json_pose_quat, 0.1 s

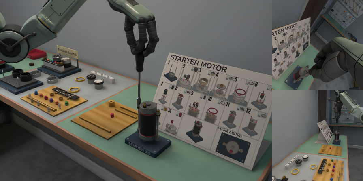R 677 148 331, 0 0 -100, 90 -44 0, 26, tips 17 41 149, 27 82 150, 5 90 150, -16 63 144. Base. Camera 764 -689 580, -10 90 -42, 99 11 -1
{"arm": {"position": [0.677, 0.148, 0.331], "rotation": [0.000, 0.849, 0.528, -0.001], "gripper": 0.026, "thumb": [0.017, 0.041, 0.149], "index": [0.027, 0.082, 0.150], "middle": [0.005, 0.090, 0.150], "ring": [-0.016, 0.063, 0.144]}, "base": [0.000, 0.000, 0.000]}

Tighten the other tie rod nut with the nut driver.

{"arm": {"position": [0.671, 0.146, 0.331], "rotation": [-0.003, 0.730, 0.684, 0.001], "thumb": [0.017, 0.040, 0.149]}, "base": [0.000, 0.000, -0.001]}
